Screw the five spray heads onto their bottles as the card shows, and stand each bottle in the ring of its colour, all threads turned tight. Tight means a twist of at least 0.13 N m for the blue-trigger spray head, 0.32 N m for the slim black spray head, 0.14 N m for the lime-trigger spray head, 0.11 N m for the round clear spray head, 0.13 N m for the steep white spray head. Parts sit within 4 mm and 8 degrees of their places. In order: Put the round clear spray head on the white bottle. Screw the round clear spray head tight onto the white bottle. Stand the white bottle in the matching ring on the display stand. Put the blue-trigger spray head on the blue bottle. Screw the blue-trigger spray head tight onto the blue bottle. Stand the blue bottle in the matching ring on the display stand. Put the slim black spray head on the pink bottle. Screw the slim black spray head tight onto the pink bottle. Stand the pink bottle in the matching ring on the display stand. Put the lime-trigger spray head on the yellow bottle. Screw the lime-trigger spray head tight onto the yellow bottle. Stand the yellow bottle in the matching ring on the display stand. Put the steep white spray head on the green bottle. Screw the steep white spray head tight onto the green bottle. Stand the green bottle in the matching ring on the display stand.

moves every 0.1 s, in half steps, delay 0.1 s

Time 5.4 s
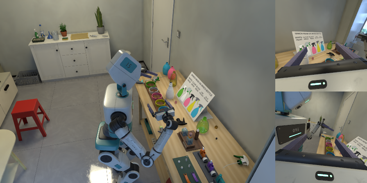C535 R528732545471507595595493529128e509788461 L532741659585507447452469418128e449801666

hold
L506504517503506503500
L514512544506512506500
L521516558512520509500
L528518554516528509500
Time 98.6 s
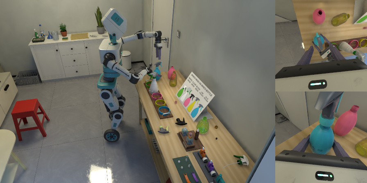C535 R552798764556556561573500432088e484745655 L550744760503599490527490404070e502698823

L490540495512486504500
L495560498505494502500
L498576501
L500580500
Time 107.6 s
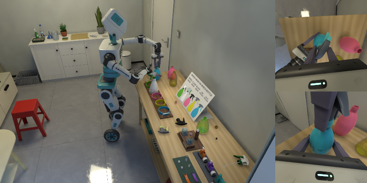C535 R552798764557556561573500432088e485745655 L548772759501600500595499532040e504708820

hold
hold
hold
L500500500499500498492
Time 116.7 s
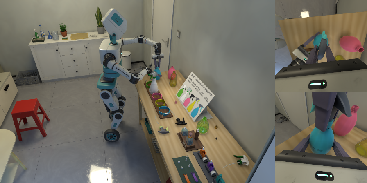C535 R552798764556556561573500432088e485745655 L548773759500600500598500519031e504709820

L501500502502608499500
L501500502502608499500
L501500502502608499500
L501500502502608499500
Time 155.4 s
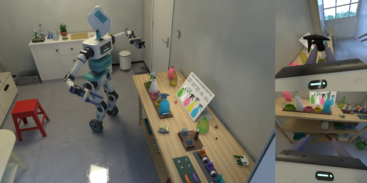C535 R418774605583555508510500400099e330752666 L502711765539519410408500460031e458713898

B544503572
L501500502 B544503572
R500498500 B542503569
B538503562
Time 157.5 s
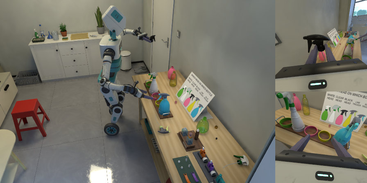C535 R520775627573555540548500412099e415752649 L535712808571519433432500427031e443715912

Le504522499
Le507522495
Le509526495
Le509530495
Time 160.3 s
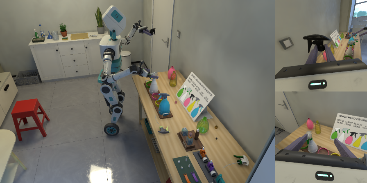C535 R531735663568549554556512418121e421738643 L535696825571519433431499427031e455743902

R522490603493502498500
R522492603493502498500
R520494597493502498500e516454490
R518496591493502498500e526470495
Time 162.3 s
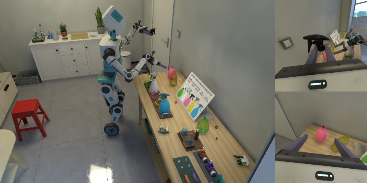C535 R566764752574557535544498410121e471752674 L536696825571519433431499427031e455743902

R543582508504504501500
R532564506504504501500
R519538500
R506516498
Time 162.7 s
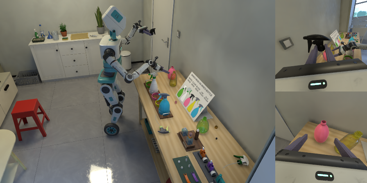C535 R574779754575556535542500409121e470759680 L536696825571519433431499427031e455743902

R501502497
hold
hold
R525518510
R551538522
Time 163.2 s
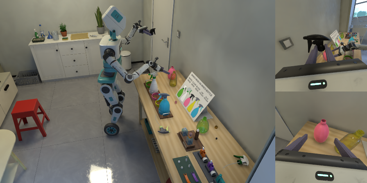C535 R574780754575556535542500409121e470759681 L536696825571519433431499427031e455743902

R565548527
R568548529
R563546528
R556542526
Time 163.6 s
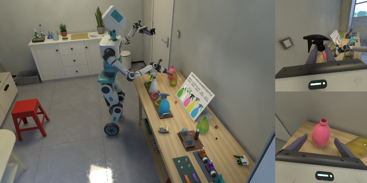C535 R587790759575556535542500409121e476759692 L536696825571519433431499427031e455743902

R546534522
R535526515
R520514508
R507504502
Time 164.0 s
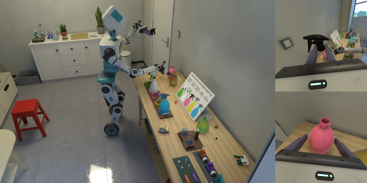C535 R597797764575556535542500409121e482757703 L536696825571519433431499427031e455743903

hold
R500500500499500498495
R500500500
R499500498500500500495
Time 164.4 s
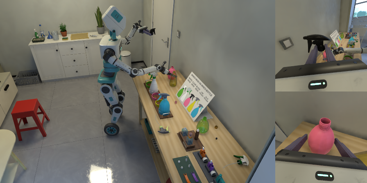C535 R598798764575556535542500409121e482756704 L535696825571519433431499427031e455743902

hold
R500500500500500500495
hold
R500500500500500500495
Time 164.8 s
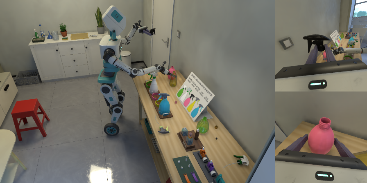C535 R598798764576556535542500409116e482756704 L536696825571519433431499427031e455743902

hold
R500500500500500500495
hold
hold
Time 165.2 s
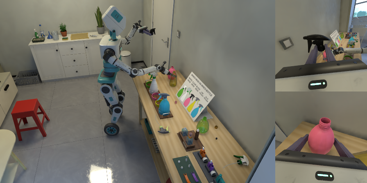C535 R598798764576556535542500409110e482756704 L536696825571519433431499427031e455743902

R500500500500500500495
hold
R500500500500500500495
hold
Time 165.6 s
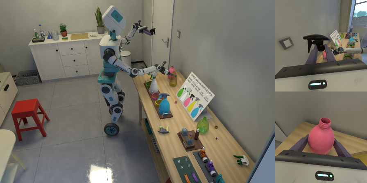C535 R598798764576556535542500409096e482756704 L536696825571519433431499427031e455743902

R500500500500500500495
hold
R500500500500500500495
hold
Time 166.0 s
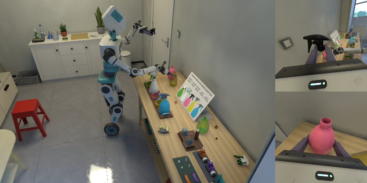C535 R598798764576556535542500409092e482756704 L536696825571519433431499427031e455743902

R500500500500500500495
hold
R500500500500500500495
R500500500500500500504
hold
R500500500500500500504
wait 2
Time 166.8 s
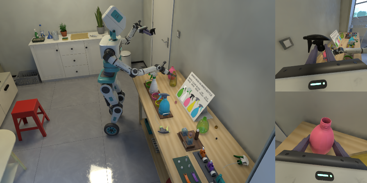C535 R598798764576556535542500409087e482756704 L536696825571519433431499427031e455743902

R498470501 L506484475500508500500
R491444503500500500504 L513468447500516500500
R465444510501492502500 L520462425499522498500
R435462519501484502500 L522468413499528498500
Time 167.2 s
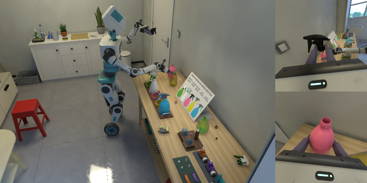C535 R596790765575556535542500409087e482755702 L537692818566520427426499433031e461740901

R411482524500480500500 L523486405500530500500
R397496527500478500500e463518439 L523508405500530500500e569510432
R391502529500476500500 L519534412499526498500
R392504531501474502500 L517556424499524498500
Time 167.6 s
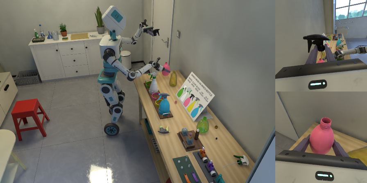C535 R577786770570556545555499416087e476759690 L542691797547520414412500452031e478738888

R392504531501474502500 L515572437500520500500
R393504528501476502500 L514580446500516500500
R401512525501478502500 L511586454500514500500
R416522522500482500500 L510588456500514500500
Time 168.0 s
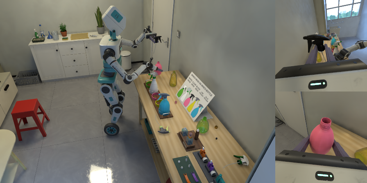C535 R554787776560556557569500427087e468761680 L546707783534519408406500465031e482747879

R450538514500488500500 L510588456500514500500
R483546506 L510584458500514500500
R498544501 L509568467500512500500
R500534500e494504502 L506550476500508500500
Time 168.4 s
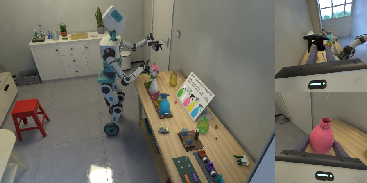C535 R545795778556556561574500433087e462764677 L548726774524519405403500475031e480756872

R498518501 L502526487
L501508496
hold
L501500502
hold
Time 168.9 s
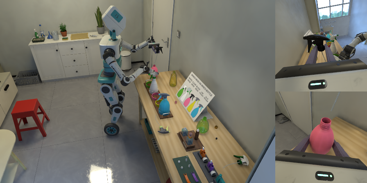C535 R545798778556556561574500433087e461765677 L548730772522519404403500478031e480758869

hold
hold
L498514501503502501500
L495528504
L494536502e484522497
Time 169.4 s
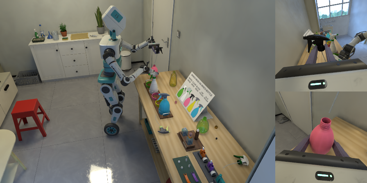C535 R545798778556556561574500433087e461765677 L548733772521520404402500478031e479758869

L493538498
L488546496
L485554499
L485560499
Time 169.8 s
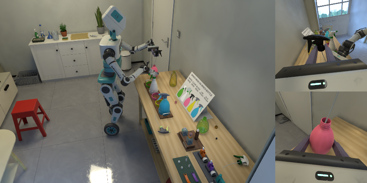C535 R545798778556556561574500433087e461765677 L546742772521520404402500478031e475763869

L486560497
L488560496
L489558498
L491554499
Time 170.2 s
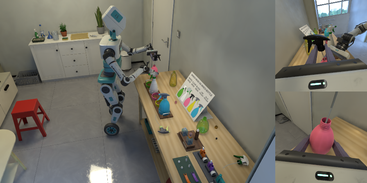C535 R545798778556556561574500433087e461765677 L543755771521520404402500478031e469769870

L493546498
L496526499
hold
hold
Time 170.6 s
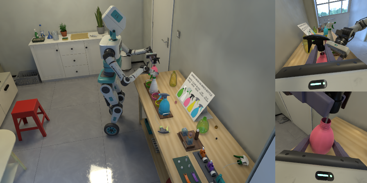C535 R545798778556556561574500433087e461765677 L542763771521520404402500478031e464773869

hold
hold
L500516500
L498530501
L498530501
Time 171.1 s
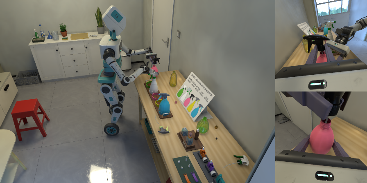C535 R545798778556556561574500433087e461765677 L541765771521520404402500479031e464773869

L500522500
L500518500
L500514500
L500508500
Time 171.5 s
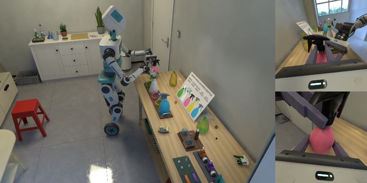C535 R545798778556556561574500433087e461765677 L541770771521520404402500478031e462774869

hold
hold
L500502500499500498510
L500502500499500498507
hold
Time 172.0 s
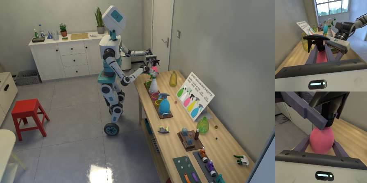C535 R545798778556556561574499433087e461765677 L541770771521519404402500478031e462775869

hold
L497496516500500500500
L490486544
L482468562503498508532
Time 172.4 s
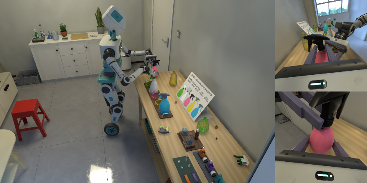C535 R545798778556556561574500433087e461765677 L541770774521519404402500479038e461775869

L476446564504498518500
L472426557507500525500e506458553
L470414547507500531500
L468410541509498535500
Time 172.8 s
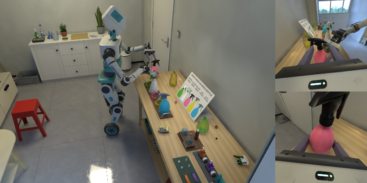C535 R545798778556556561574500433087e461765677 L535757787519526405404487477070e459768881

L467410539511498536500
L467408539509498537500
L468408541509498537500
L468408541509500537500
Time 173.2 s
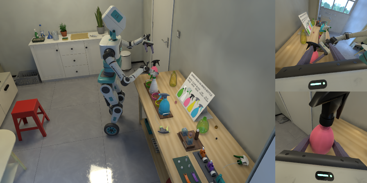C535 R545798778556556561574500433087e461765677 L528737796512538408411463473070e465754890

L467408539509498537500
L467410539509498537500
L465410538509498535500
L463414533510496535500
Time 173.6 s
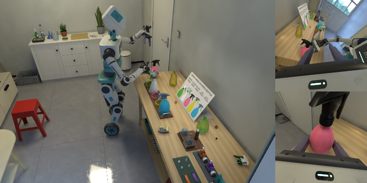C535 R545798778556556561574500433087e461765677 L520717805502546411425442468070e472739894

L458420526514494533500
L451434511515490531500
L443452495518486527500
L437474480523482523500
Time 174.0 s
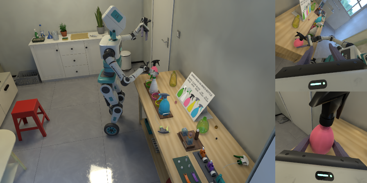C535 R545798778556556561574500433087e461765677 L510700809495555417443430457070e477724893

L434494464525478516500
L433514450525478510500
L433530439525478506500
L436540434527476503500
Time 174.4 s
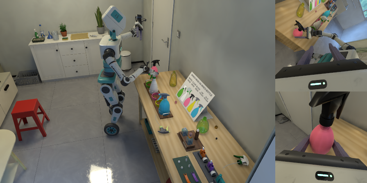C535 R545798778556556561574500432087e461765677 L496701800501570429459435436070e479714892

L438544433526476501500
L446548434526476501500
L460552438529476502500
L481554443529478502500
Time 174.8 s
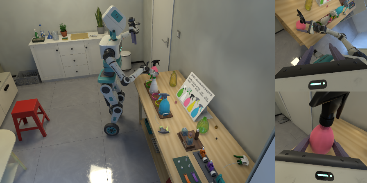C535 R545798778556556561574500432087e461765677 L483711786513583446473451417070e486701883

L504558447527478505500
L534560458526478508500
L562560471524482508500
L583556483520484510500
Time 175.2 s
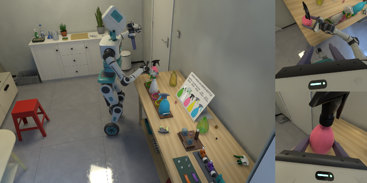C535 R545798778556556561574500432087e461765677 L487723775516593468489469405070e493691865

L595550491517486511500
L599544496514490510500
L600544500514490510500
L602544499513490508500e507502472
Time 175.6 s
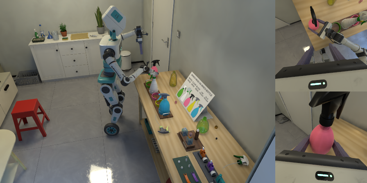C535 R545798778556556561574500432087e461765677 L507734774510598483501482402070e497695856

L603544501513490508500e506494464
L603540501513490508500
L600542500512490509500
L587538500511492507500
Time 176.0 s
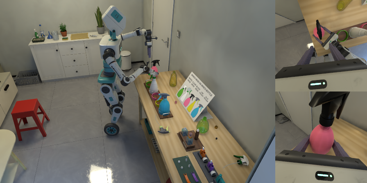C535 R545798778556556561574500432087e461765677 L528744774504600494509494401070e499696847

L568530501508494505500
L544534499505496502500
L519556500
L506574500
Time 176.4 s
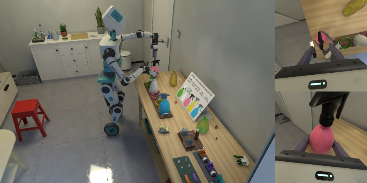C535 R545798778556556561574500433087e461765677 L541752774500600501514501401070e501698835

L503580501
L500574500
L500560500
L500540500
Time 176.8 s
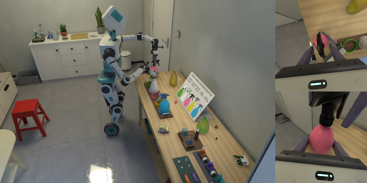C535 R545798778556556561574500433087e461765677 L541768774500600500514500401070e502707837

hold
hold
hold
hold
L502500499500496500500
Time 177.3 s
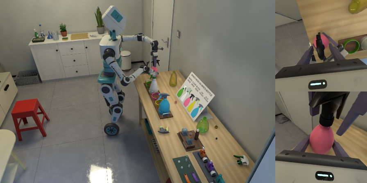C535 R545798778556556561574500433087e461765677 L541772774500600500514500401070e502709838

L502500499500492500460
L500500500500494500460
L500500500500498500460
L500500500500500500460
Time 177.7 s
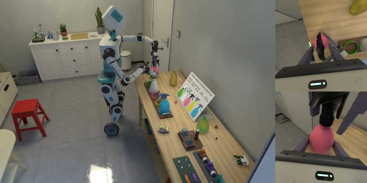C535 R545798778556556561574500433087e461765677 L541771774500600500517500402055e502709838

L500500500500500500460
L500502500500500500490
L500502500500500500490
L500500500500500500490
